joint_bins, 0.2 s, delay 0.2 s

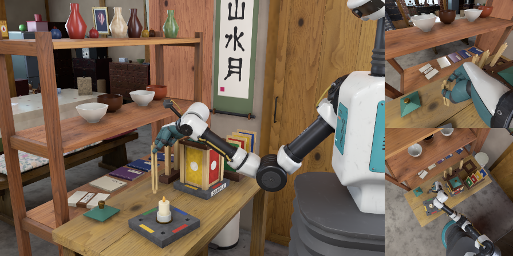R joints 32 8 93 -13 -77 74, 630 -327 217, 55 26 -80, 42 -91 0, 7, tips 17 31 124, 16 60 125, 7 45 63, -10 43 56, -22 42 51. Torso joints 378. Base. Camera 281 825 640, 17 -95 -27, -98 -18 1

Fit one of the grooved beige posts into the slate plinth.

128 128 128 127 128 128 0 128 128 128 128 128 128 128 128 128 128 128 128 128 128 128 128 110 100 138
